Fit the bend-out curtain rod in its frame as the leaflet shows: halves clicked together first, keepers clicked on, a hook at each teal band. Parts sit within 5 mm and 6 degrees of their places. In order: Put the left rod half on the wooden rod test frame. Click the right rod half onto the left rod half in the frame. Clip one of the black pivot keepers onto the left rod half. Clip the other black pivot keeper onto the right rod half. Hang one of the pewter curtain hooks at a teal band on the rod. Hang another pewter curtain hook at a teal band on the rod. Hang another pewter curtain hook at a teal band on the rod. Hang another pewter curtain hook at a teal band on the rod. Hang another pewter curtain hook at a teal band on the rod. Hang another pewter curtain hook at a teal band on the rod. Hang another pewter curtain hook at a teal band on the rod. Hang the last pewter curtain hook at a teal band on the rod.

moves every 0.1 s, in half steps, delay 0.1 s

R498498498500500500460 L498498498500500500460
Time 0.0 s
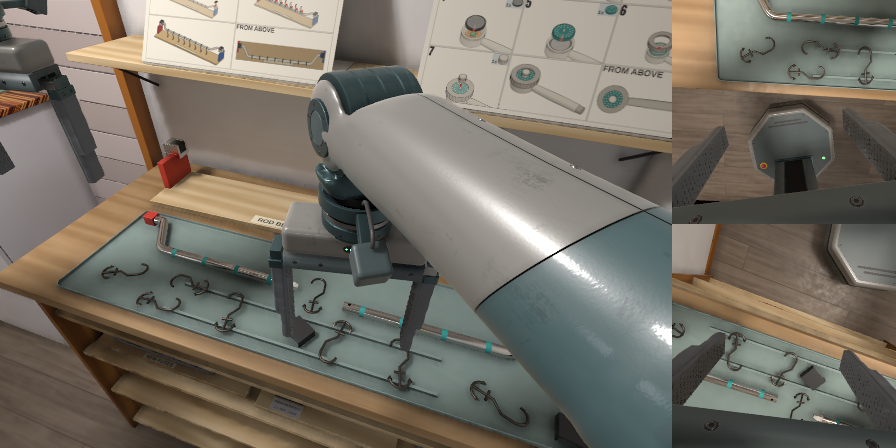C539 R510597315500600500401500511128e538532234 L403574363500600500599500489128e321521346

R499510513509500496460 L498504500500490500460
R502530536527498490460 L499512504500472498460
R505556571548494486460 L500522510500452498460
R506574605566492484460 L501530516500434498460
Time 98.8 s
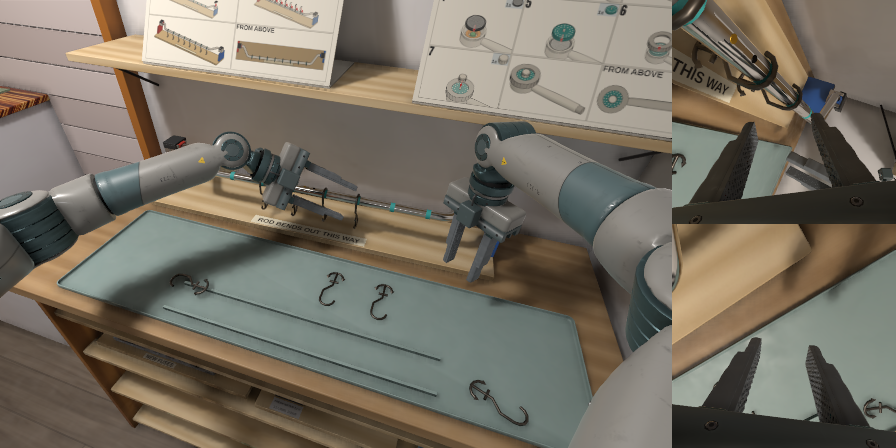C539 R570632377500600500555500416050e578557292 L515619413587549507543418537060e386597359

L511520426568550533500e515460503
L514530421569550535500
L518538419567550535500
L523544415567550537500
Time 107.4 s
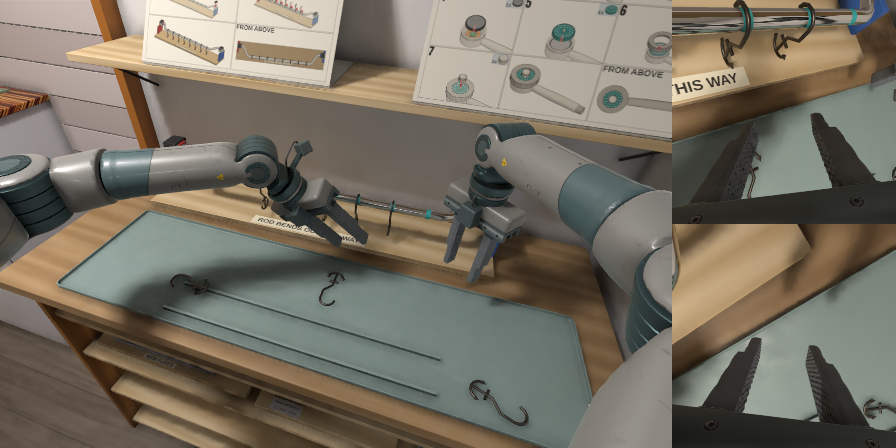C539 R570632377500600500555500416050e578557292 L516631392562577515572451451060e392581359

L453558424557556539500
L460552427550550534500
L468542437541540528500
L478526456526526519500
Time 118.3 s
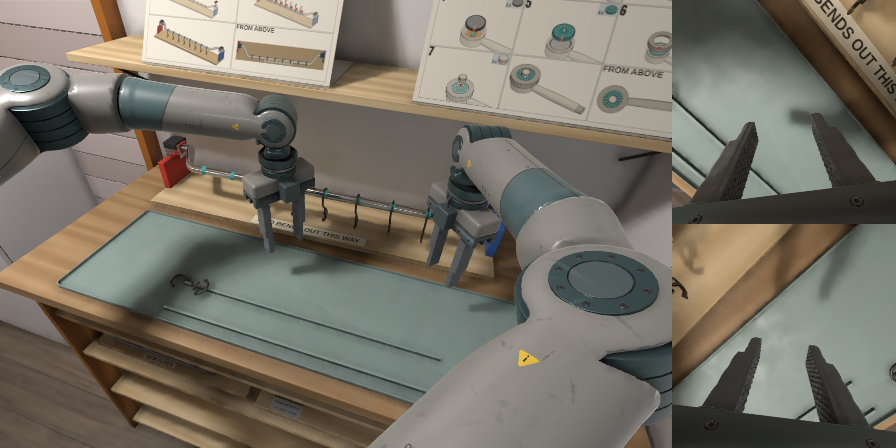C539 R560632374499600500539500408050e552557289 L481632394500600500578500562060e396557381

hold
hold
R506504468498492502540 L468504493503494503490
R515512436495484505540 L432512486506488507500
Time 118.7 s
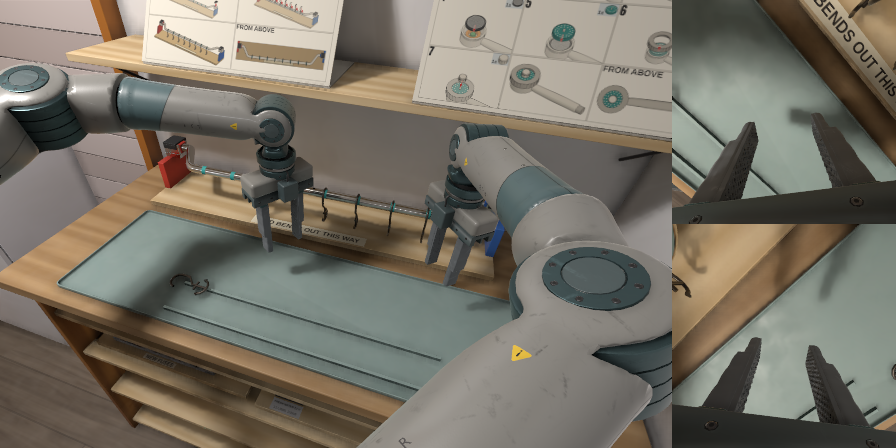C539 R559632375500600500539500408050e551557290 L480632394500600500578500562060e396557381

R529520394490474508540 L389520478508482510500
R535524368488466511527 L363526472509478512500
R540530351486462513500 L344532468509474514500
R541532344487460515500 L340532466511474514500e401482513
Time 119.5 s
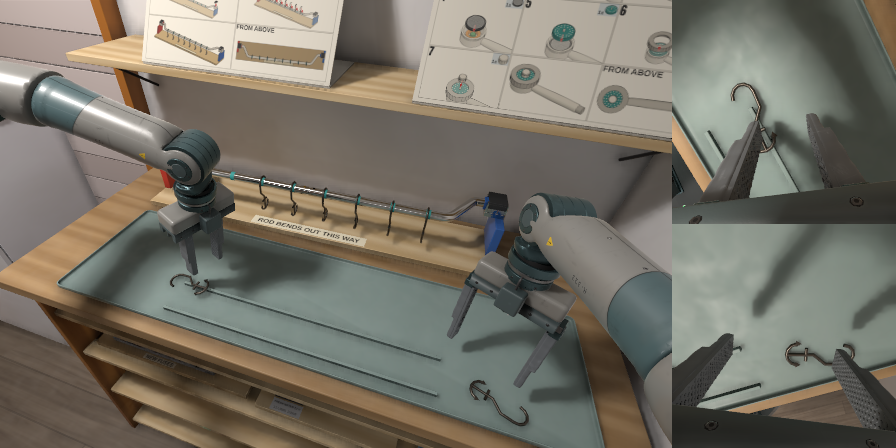C539 R571641335489599487569498428110e568563257 L439641386486599510561501579050e365550386

R513510444 L440512488
R505504474497494503500 L472506496501494504500
hold
hold
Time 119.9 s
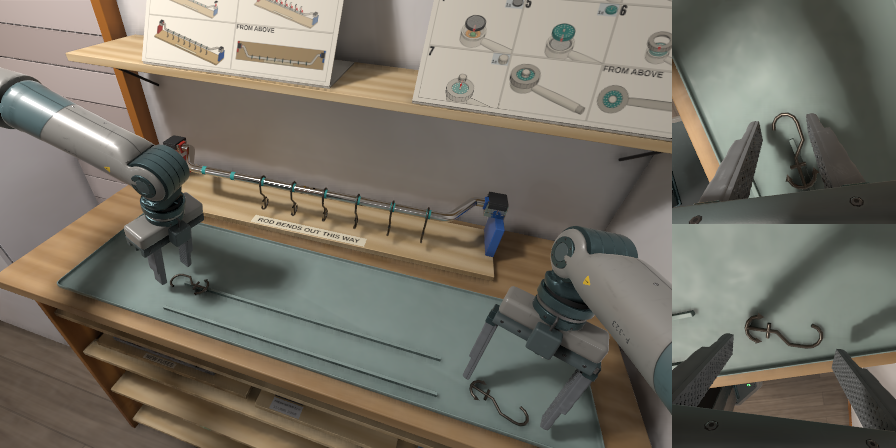C539 R576644319485597482579500438110e570566249 L423644382480597513554500584050e357550386

L498498498
hold
hold
R496496501
R497496503
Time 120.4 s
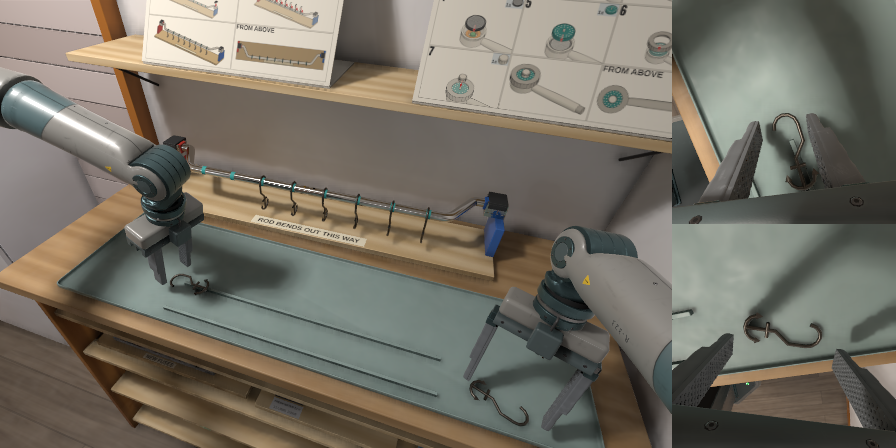C539 R576644319485597481579500439110e570566249 L423644382479597513553500585050e358550386

hold
hold
hold
R496516499 L496516501
R494534499 L496532501
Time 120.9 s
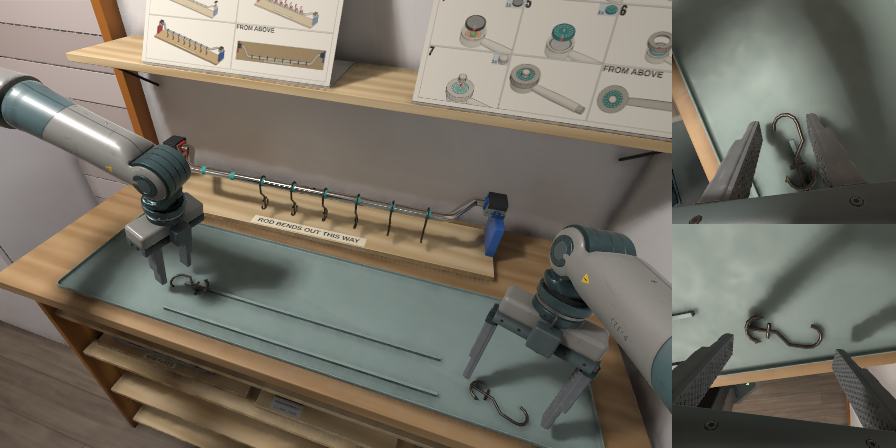C539 R576644320485597481579500439110e570566249 L423644383479597513553500585050e358550386

R494542499 L496540501500502500500
R496534499500502500500 L498534500
R496518499 L498520500
R498506498500500500460 L496508499500500500460
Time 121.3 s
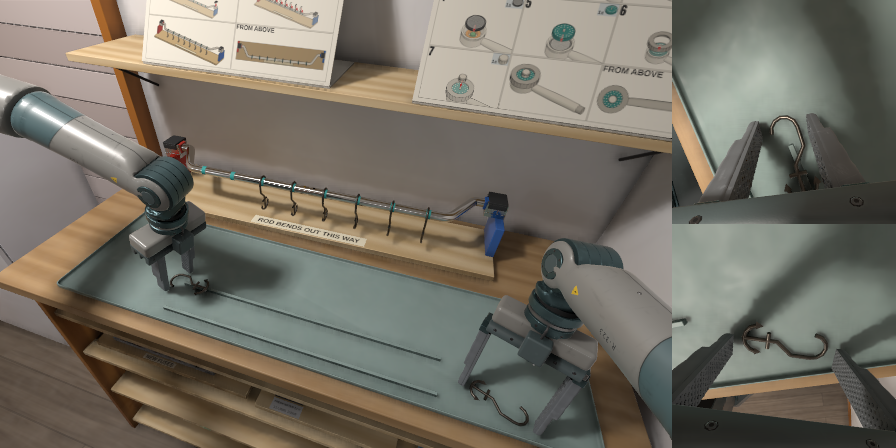C539 R575651320485597481579500438110e570568250 L423650383479597513554500584050e359553387

R498500498500500500460 L498500498500500500460
R498498498500500500460 L498500498500500500465
R498498498500500500490
R498494498500500500490 L498494498
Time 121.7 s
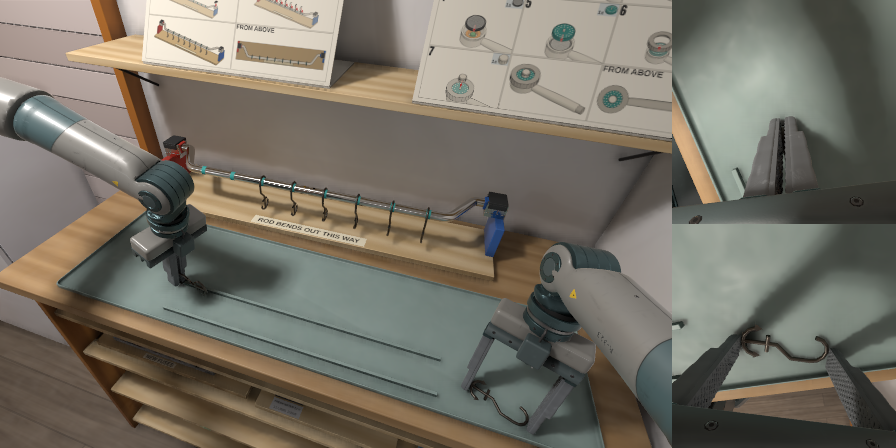C539 R575652320485597481579500438096e571569250 L423652383479597513554500584004e359554387

R496472501500500500490e495482507 L498474500500498498500
R488446509e494474509 L497450507502492498500
R454434534502502498500e488466531 L499442523503468495500
R418440564499504494500 L500450539505444493500e490476492
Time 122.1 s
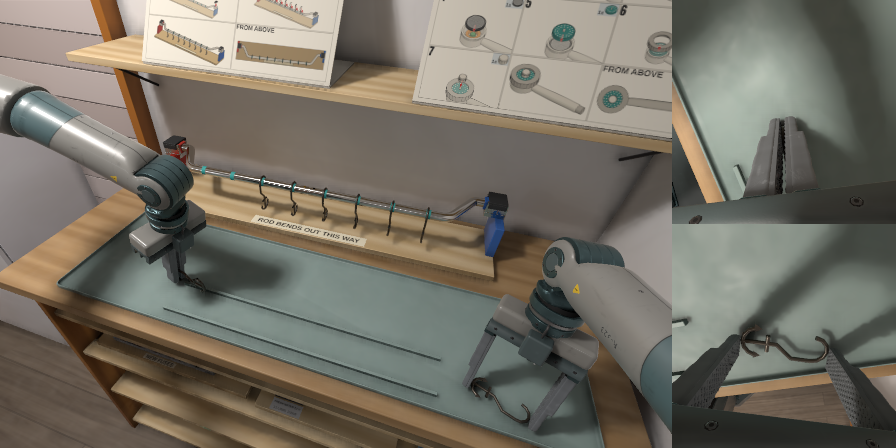C539 R575648320485597481579500438096e570567250 L423648383480597513552500585004e358552386

R392458590498506492500 L502466547504426491500e493488495
R381472605498510492500 L502478547504418491500e494496499
R376484608500514492500 L501488535502414491500e496502501
R376492608502516491500 L501494522501414494500e498506502
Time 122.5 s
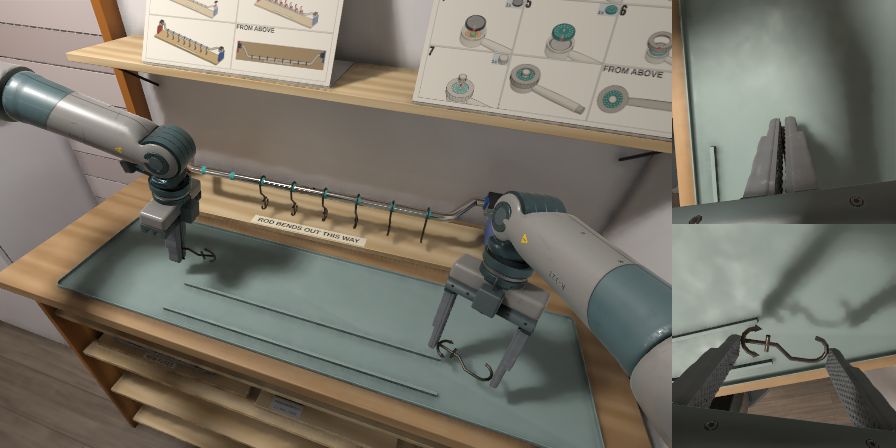C539 R558640334488597481576496435096e566560263 L423641391480598507514496599004e355549385

R375500606503518493500 L499500513499414494500e498508502
R375504606503518497500 L498504509497416497500e499512504
R373508607502520500500 L499508506496416499500e501512504
R371506607503520503500 L501508506494416501500e503512503
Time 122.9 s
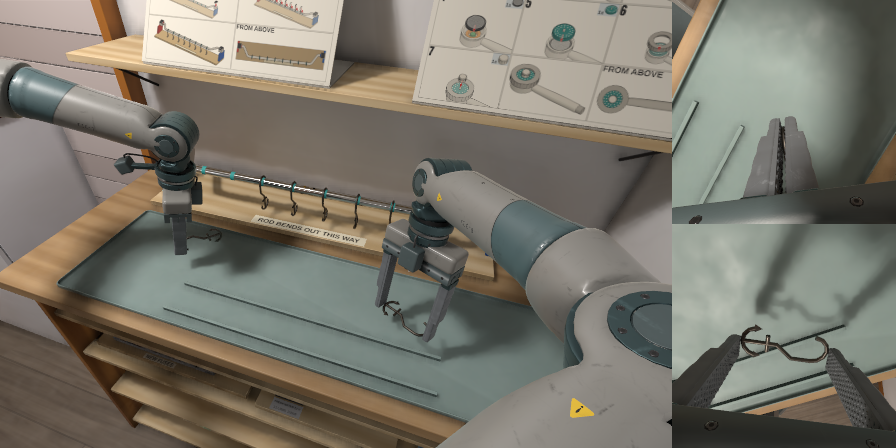C539 R536639354491598482569493428096e556557283 L424641394483598496461497592004e354549385

R371506605504520507500 L504504507492416502500
R378508597504520511500 L506502509493422504500
R403518574505514513500 L506512509493440504500
R437530548502510512500 L504524507495460503500
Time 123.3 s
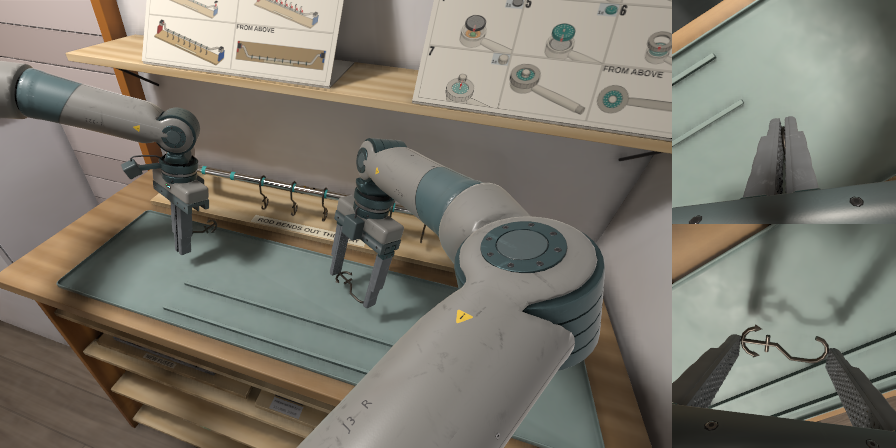C539 R516641371486598484560495420096e543559301 L424642396486598484424500565004e354551386

R468524523 L503522503498480502500
L502510500500492500500
R498500498
hold
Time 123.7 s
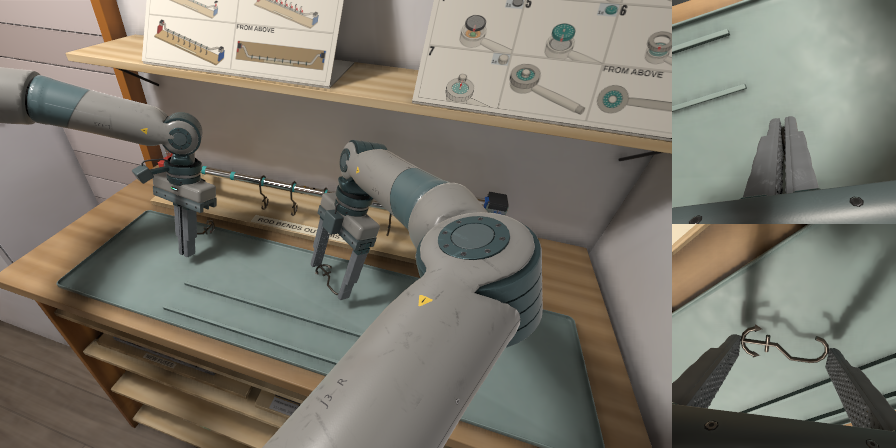C539 R505645380479597486556500417096e539564307 L425646397489597478411500545004e355554387

hold
hold
hold
R502500498
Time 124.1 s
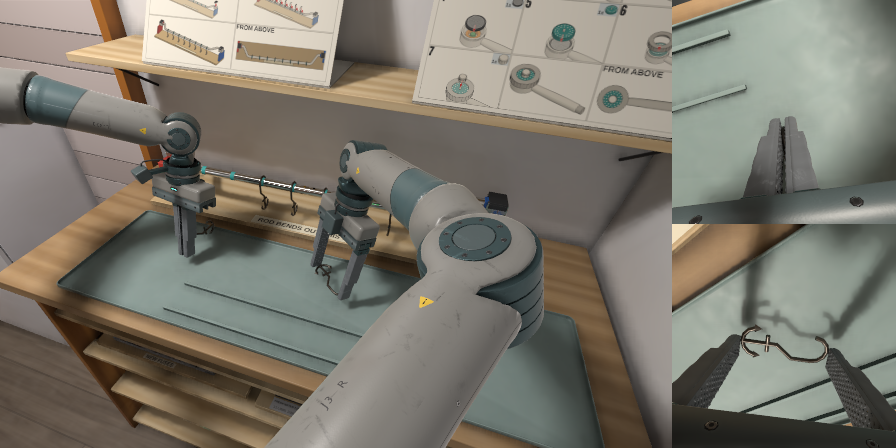C539 R505645380480597486556500417096e539564307 L425646397490597478410500545004e354554387

R503500495 L502498498
hold
hold
hold
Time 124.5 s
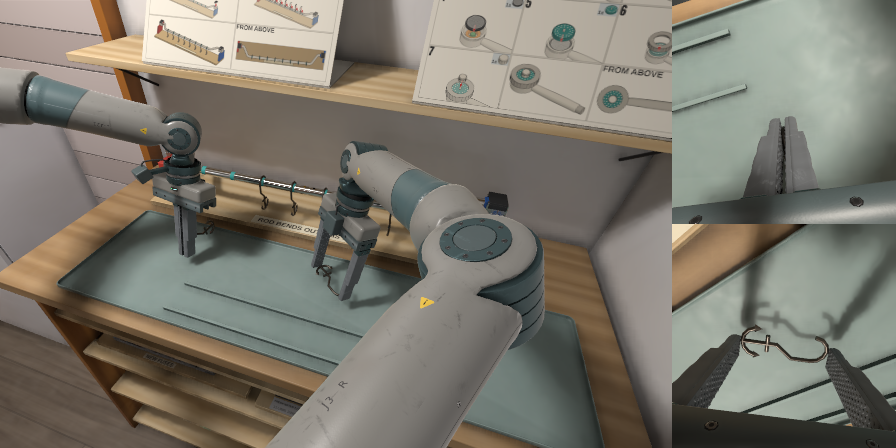C539 R505646379480597486556500417096e539564307 L425646397490597478411500545004e355554387

hold
R498512498 L498514498
R498526498 L497526497500498502500
R498532498 L497532497
R498526498502500500500 L500526498
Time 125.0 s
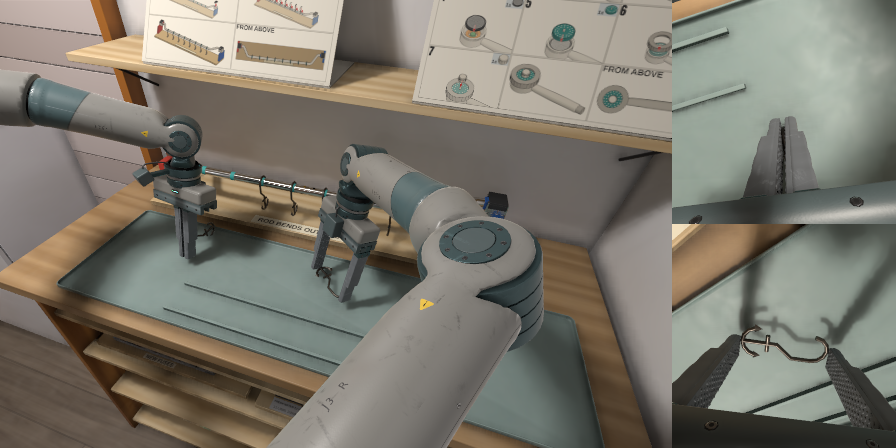C539 R505648379480597486556500417096e539565307 L425648397489597478410500544004e355555387

R500514498 L502516498
R499506496502500500515 L500506498500500500540
L500500498500500500540
L500500498500500498537
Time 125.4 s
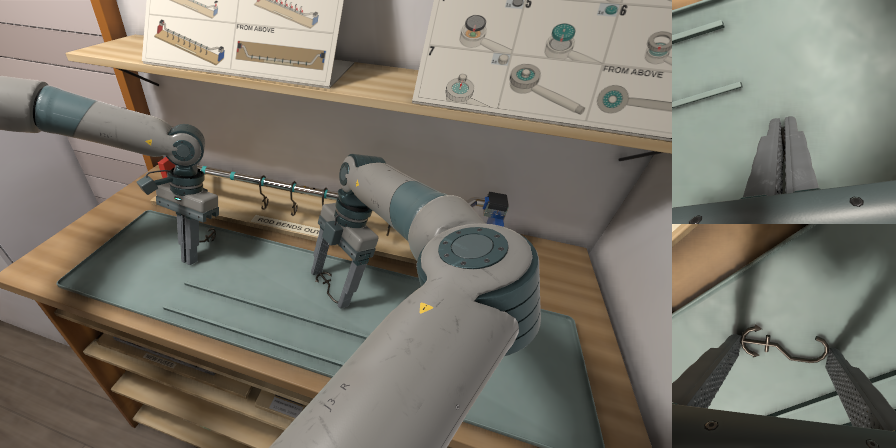C539 R505651379480597487556501417105e539567307 L425652397489597478410499544013e356557388

hold
hold
hold
R500498498
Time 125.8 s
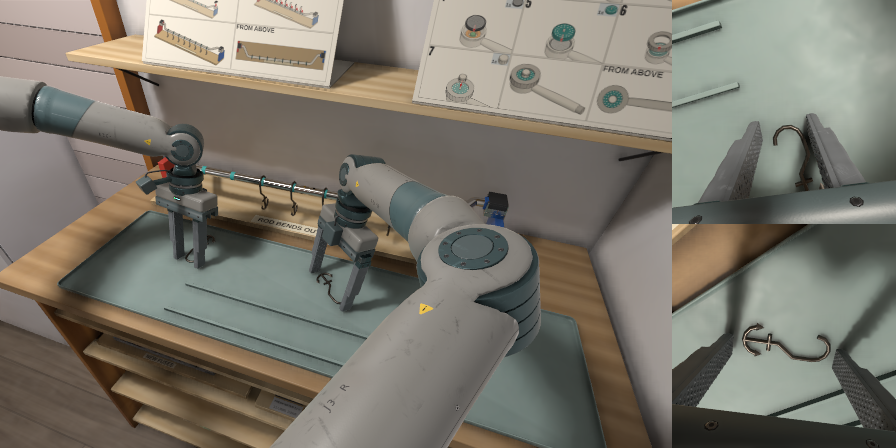C539 R505652379480597487556500417111e539567307 L425652397489597478410500544050e355557388

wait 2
R509470504501500496500 L500474498502508498500
R524440515504500491460 L500450500503518495510
R558414541512500481460 L497436503504540491500e488470492
R586410559519500474465 L495442505507562484500e478476492
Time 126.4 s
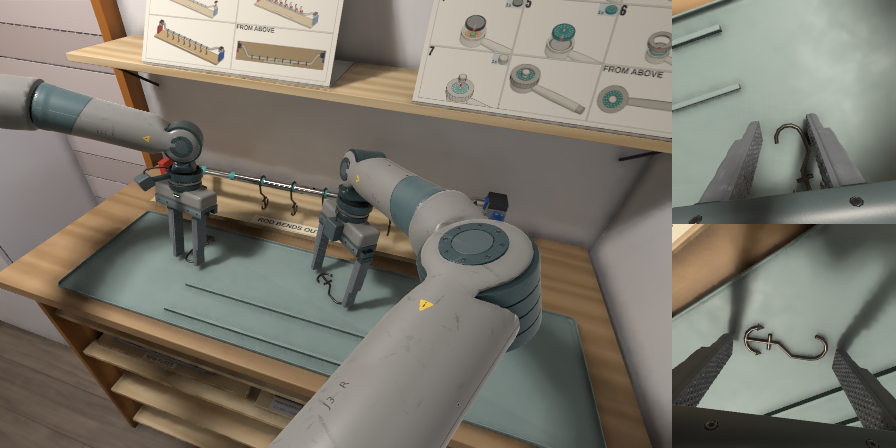C539 R507648381482598488556500417099e539565307 L425648398490597479412501548058e354556387

R591422563519500472500 L495454507506580482500e476486495
R574442552515500476500 L498464509508586480500e475496497
R543464532511500485500 L499472506506586482500
R521484512 L501474506507586484500
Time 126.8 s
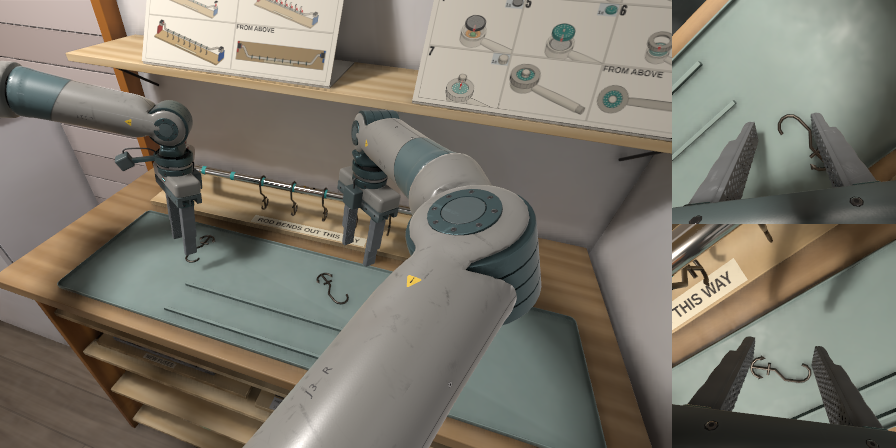C539 R521633391497600498556500417064e535556308 L424639399492599488442506581060e349552386

L503478505509588486500
R502498498 L503480505509588486500
L503484503510588488500e477508499
L503488503510588490500e477508499
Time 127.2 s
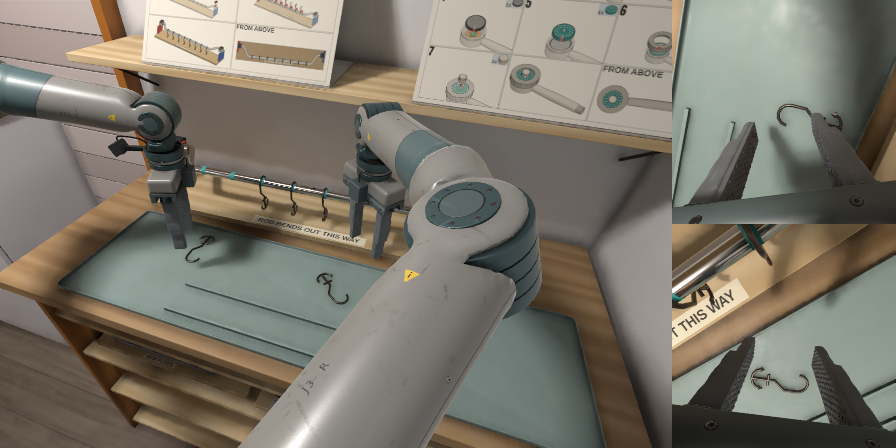C539 R524632393500600501556501417064e535555308 L425635400498600496493504600060e344553386

L503490503512586489500e482510500
L503492503514586491500e478514501
L503494503514586491500e475514499
L503496503517588492500
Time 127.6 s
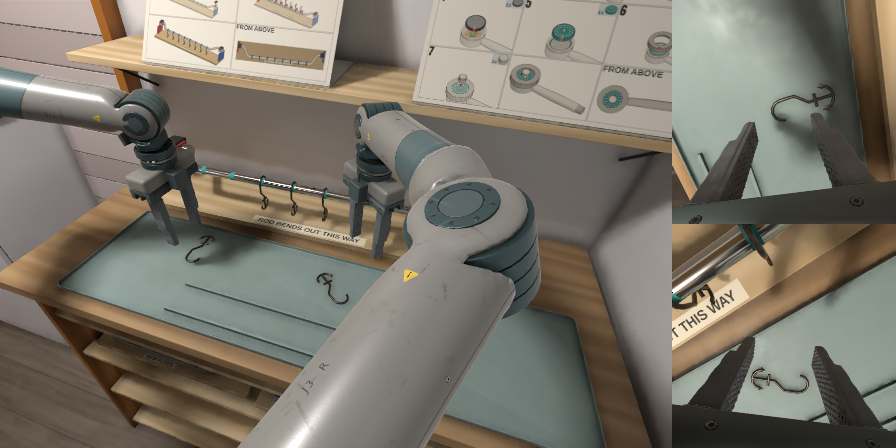C539 R524632393500600501556501417064e535555308 L425634401504600503546496589060e339554385

L504498501519588494500
L506498501519588494500
L506502499522586495500
L504504499523586495500e471518498
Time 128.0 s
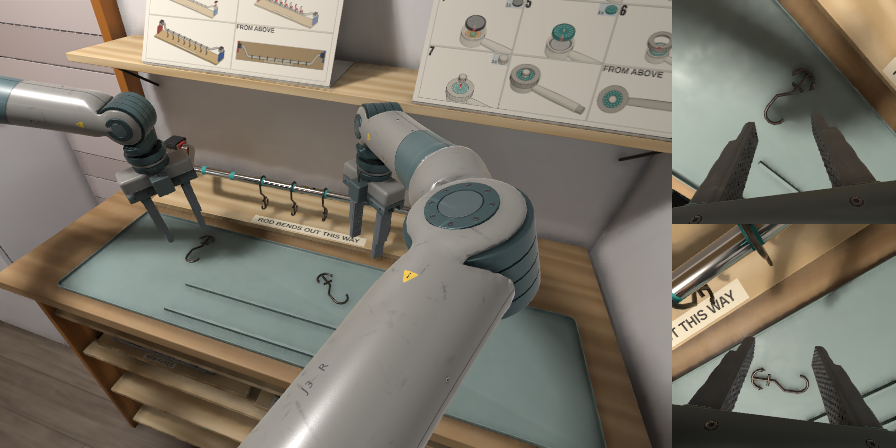C539 R524632393500600501556501417064e535555308 L426633402512599510585485550060e334557385

L504508499525584495500
L504508499528584496500
L503512497530584498500
L503514497532584497500e464522493
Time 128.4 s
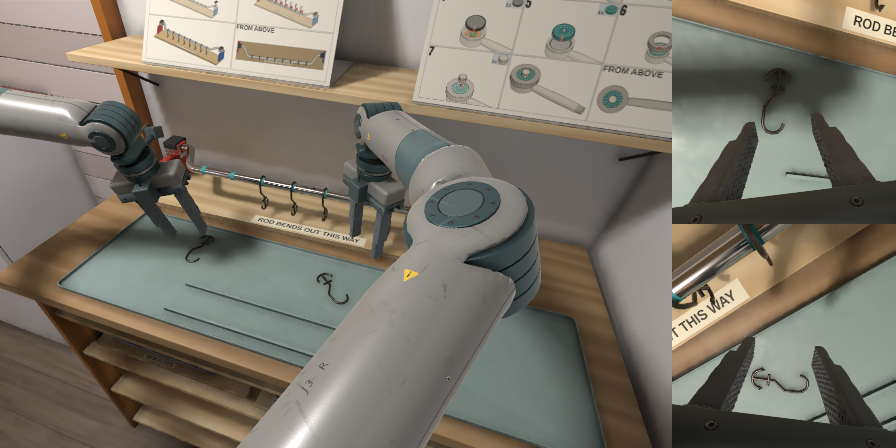C539 R524632393500600501556501417064e535555308 L427635403522596516598478498060e328560384

L503518495534582497500e463520491
L501520494536580496500
L502522491540578496500
L500526492542572495500
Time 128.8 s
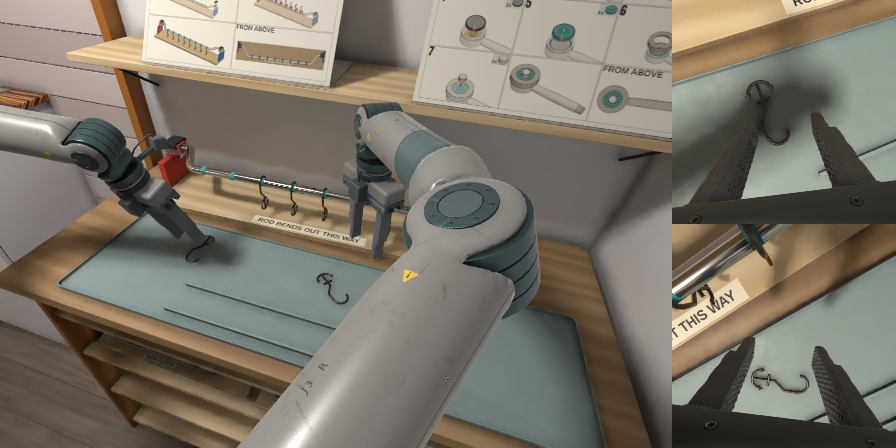C539 R524632393500600501556501417064e535555308 L427638402533592522582483445060e321564382

L500524492536560496500
L500520492528544496500
L501510494518526496500
L501504496
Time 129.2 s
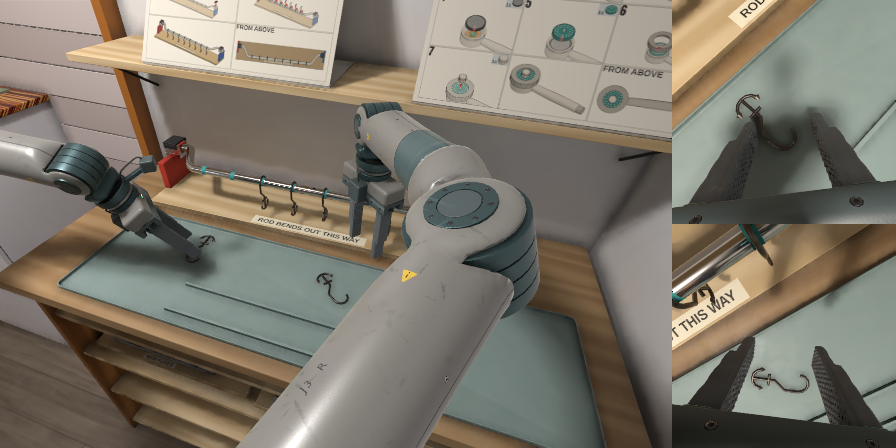C539 R524632393500600501556501417064e535555308 L427643401545585526554498416060e314570380

hold
hold
hold
L502498510498494500500
L505498522498490502500
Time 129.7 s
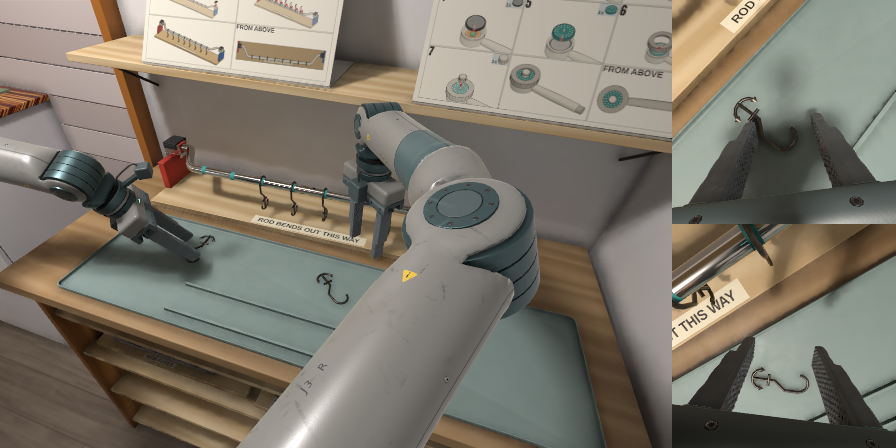C539 R524632393500600501556501417064e535555308 L427644401547584527550500413060e312571380

L504498520
hold
hold
hold
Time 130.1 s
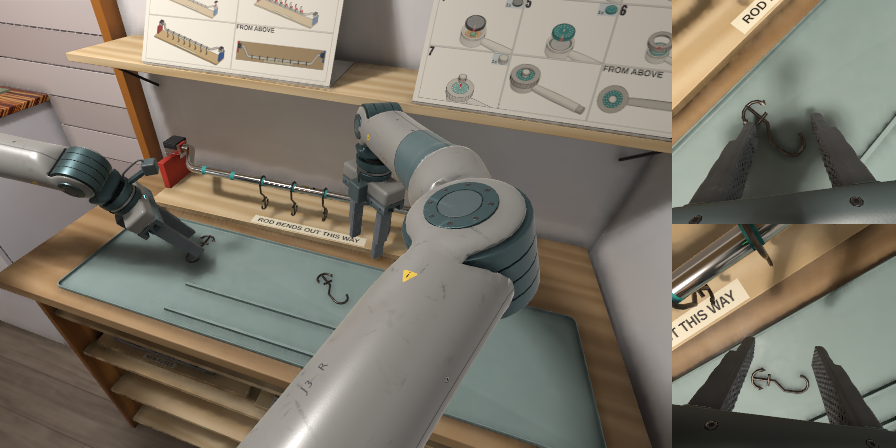C539 R524632393500600501556501417064e535555308 L428644404545584528553500415060e314571380

hold
hold
L502516498502498498500
L501534496
L499542496e505520505
